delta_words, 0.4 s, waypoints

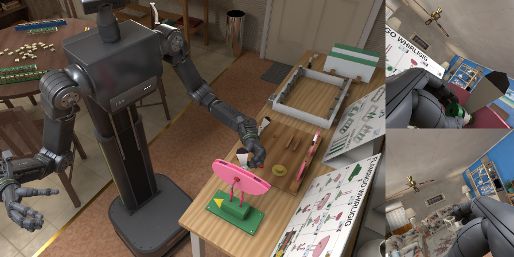R -376 597 365, 97 24 -1, 8 -35 -93, 81, tips 13 -10 103, 18 89 104, 3 90 105, -11 90 102, -24 88 86. L 153 758 604, -57 2 -82, -79 25 56, 17, tips 12 -22 104, 20 -51 105, 4 -52 105, -8 -33 50, -18 -33 45. Base. Camera 981, -3 70 71, 100 4 0

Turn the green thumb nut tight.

R right 1 tipaway 0 L left 1 down 2 away 1 tipnear 24 ccw 1 tipright 32 close 15t501485496i499507498m500508497r500500499l500499498 B500499500
